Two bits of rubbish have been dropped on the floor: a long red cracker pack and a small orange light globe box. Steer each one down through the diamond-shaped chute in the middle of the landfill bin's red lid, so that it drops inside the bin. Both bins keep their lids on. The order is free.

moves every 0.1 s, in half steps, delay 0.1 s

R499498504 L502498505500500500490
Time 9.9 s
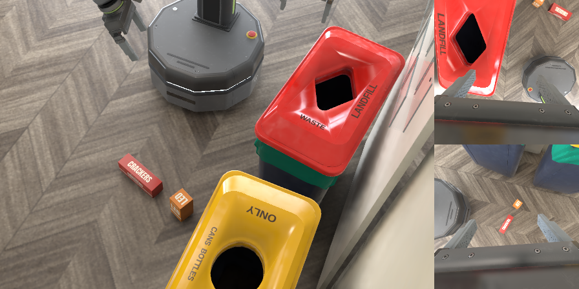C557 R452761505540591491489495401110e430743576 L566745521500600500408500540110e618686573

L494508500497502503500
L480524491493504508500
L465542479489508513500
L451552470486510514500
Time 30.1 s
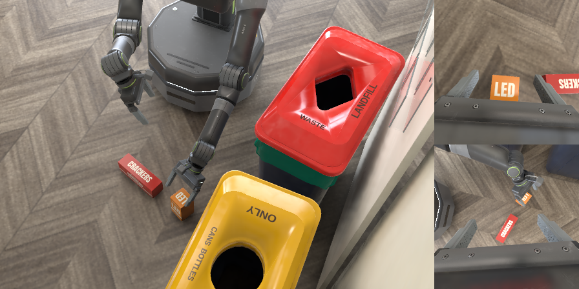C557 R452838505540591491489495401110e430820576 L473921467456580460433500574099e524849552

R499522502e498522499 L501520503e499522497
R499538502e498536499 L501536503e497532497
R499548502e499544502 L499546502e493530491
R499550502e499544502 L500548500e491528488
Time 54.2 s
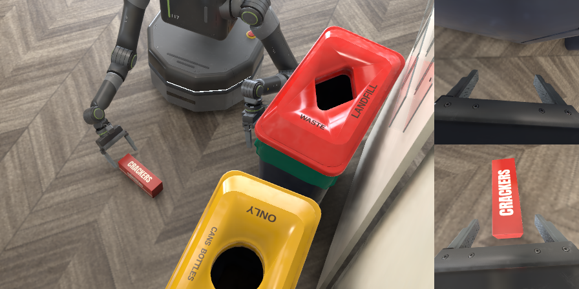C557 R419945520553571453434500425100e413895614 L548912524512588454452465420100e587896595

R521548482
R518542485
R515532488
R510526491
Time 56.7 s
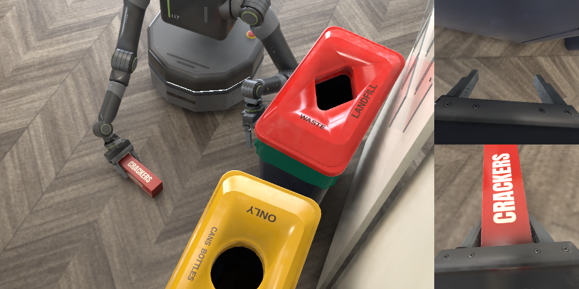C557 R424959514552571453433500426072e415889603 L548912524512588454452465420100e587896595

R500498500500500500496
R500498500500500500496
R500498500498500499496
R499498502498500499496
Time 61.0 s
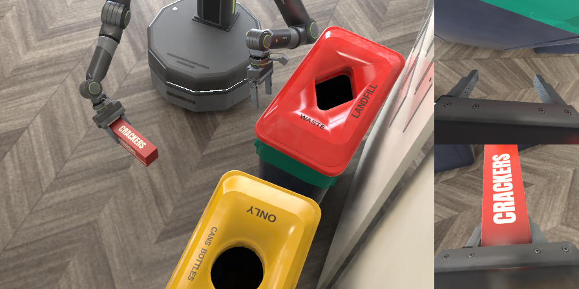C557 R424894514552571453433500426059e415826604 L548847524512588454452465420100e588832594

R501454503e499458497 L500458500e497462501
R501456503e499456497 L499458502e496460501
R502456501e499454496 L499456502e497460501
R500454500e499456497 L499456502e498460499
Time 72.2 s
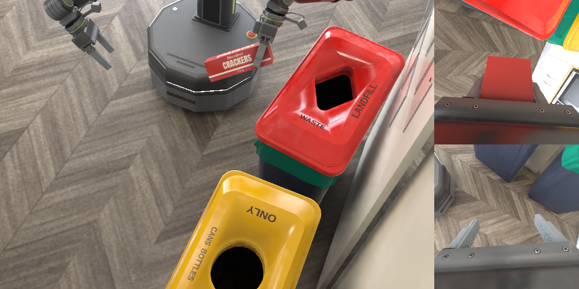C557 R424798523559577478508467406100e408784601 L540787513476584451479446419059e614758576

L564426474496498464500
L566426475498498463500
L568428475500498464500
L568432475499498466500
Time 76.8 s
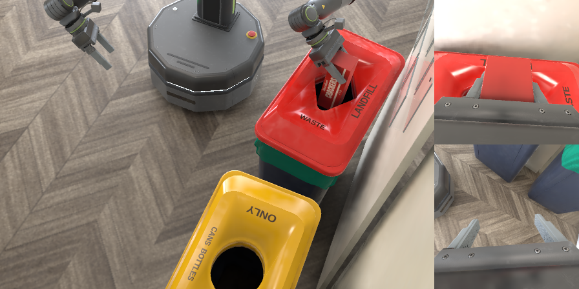C557 R425798523559577478508467406100e408784601 L604782498567561457446500416059e616756577

L499494502499500497540
L499476502
L497456503500500500500
L496438505
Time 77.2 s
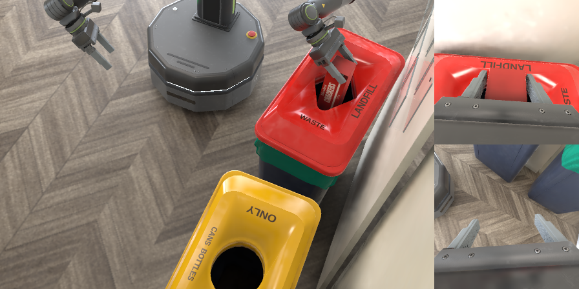C557 R425798523559577478508467406100e408784601 L604779498568559457446500416076e616755576

L498430506
L499428504
L497428503
L496432505
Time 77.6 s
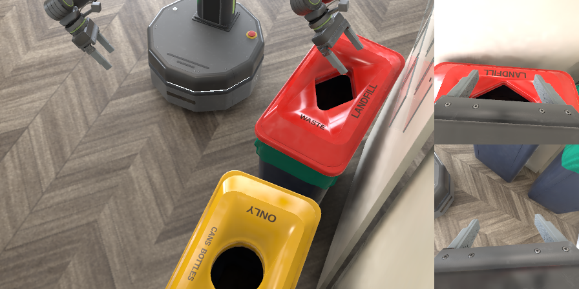C557 R425798523559577478508467406100e408784601 L604765498568560457446500416099e619739573

L498436506
L499442504
L499452504
L501472504
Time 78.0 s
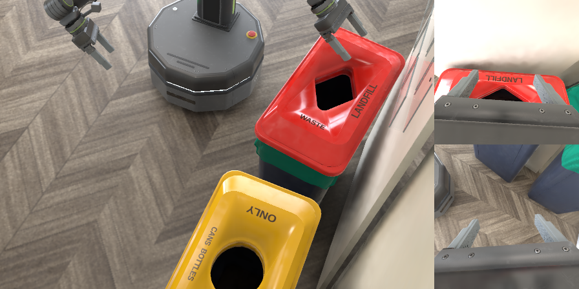C557 R425798523559577478508467406100e408784601 L603752499568560457446500416099e620722571

hold
hold
hold
L501496504
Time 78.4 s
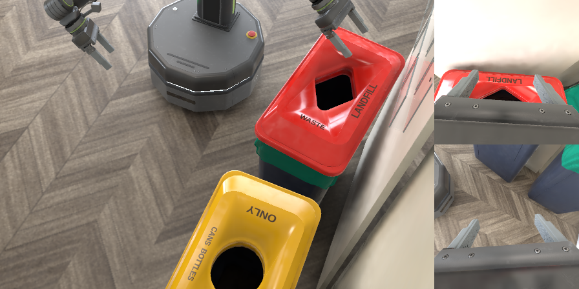C557 R425798523559577478508467406100e408784601 L603750499568560457446500416099e620718572

hold
hold
hold
hold
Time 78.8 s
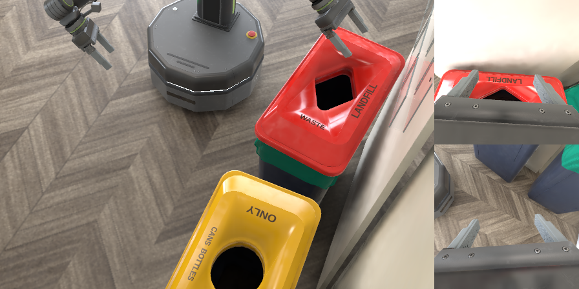C557 R425798523559577478508467406100e408784601 L603750499568560457446500416099e620718571

hold
hold
hold
hold
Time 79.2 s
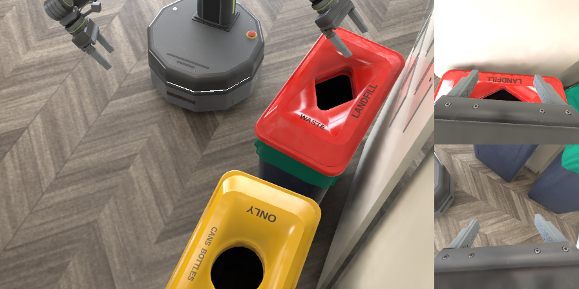C557 R425798523559577478508467406100e408784601 L603750499568560457446500416099e620718571

done
